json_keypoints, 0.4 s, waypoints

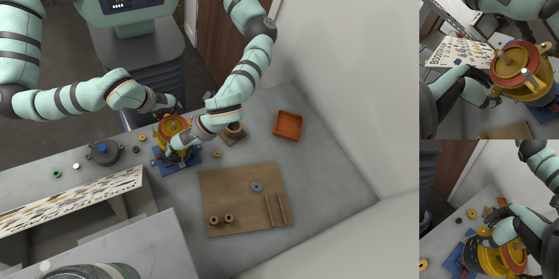R 427 -20 165, -1 0 -100, 0 100 0, 31, tips 12 17 105, 20 61 105, 5 61 105. L 554 -20 166, 0 0 -100, 0 100 0, 31, tips 13 -18 105, 20 -61 105, 6 -60 105. Base. Camera 804 -100 760, -38 25 -89, 40 91 8
{"right": {"points": [427.4, -20.5, 285.1, 426.8, -45.9, 165.1, 426.8, 5.1, 165.1], "thumb": [12.4, 17.3, 104.8], "index": [20.3, 61.1, 105.2], "middle": [5.1, 60.8, 105.2]}, "left": {"points": [554.3, -19.9, 286.0, 554.0, 4.9, 165.9, 554.0, -45.7, 166.1], "thumb": [12.9, -17.6, 104.6], "index": [19.9, -60.9, 105.4], "middle": [5.6, -60.4, 105.2]}, "base": [0.0, 0.0, 0.000]}

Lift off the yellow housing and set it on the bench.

{"right": {"points": [426.7, -20.9, 273.8, 426.4, -46.1, 153.7, 426.6, 5.2, 153.9], "thumb": [12.6, 17.7, 104.8], "index": [20.4, 61.1, 105.2], "middle": [5.0, 60.9, 105.2]}, "left": {"points": [553.2, -19.7, 275.2, 553.1, 5.1, 155.0, 553.2, -45.8, 155.3], "thumb": [13.1, -17.2, 104.6], "index": [19.9, -60.8, 105.4], "middle": [5.5, -60.1, 105.2]}}
